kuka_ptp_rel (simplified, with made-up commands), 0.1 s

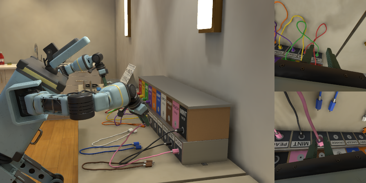R joints 132 54 -95 106 -102 62 -147, 617 -234 140, 50 22 -84, -39 92 0, 19. L joints 150 82 -94 105 94 -97 24, 477 484 228, 26 0 -96, -1 100 -1, 38. Torso joints 306. Base. Camera 309 -1543 557, 19 96 -19, 98 -20 -1

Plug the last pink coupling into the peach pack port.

R: PTP_REL {A1 0.52, A2 -0.40, A3 0.29, A4 -1.96, A5 -0.87, A6 1.27, A7 2.38}
R: GRIP(0.3)
L: PTP_REL {A1 0.02, A2 -0.04, A3 0.01, A4 -0.08, A5 0.01, A6 -0.02, A7 -0.04}
